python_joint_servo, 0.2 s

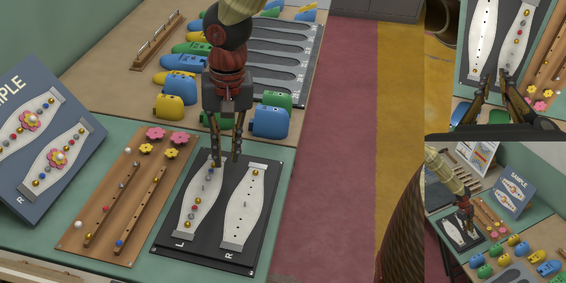R joints 19 16 38 98 -4 27 59, 502 -174 67, 0 -3 -100, 96 27 -1, 21. Torso joints 254. Camera 362 523 651, 19 -77 -62, -97 -23 0
arm.servo_j([0.336, 0.288, 0.671, 1.706, -0.070, 0.465, 1.027])
arm.gripper.move(0.021)
torso.move(0.254)

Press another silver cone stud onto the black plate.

arm.servo_j([0.300, 0.375, 0.628, 1.593, -0.038, 0.532, 1.035])
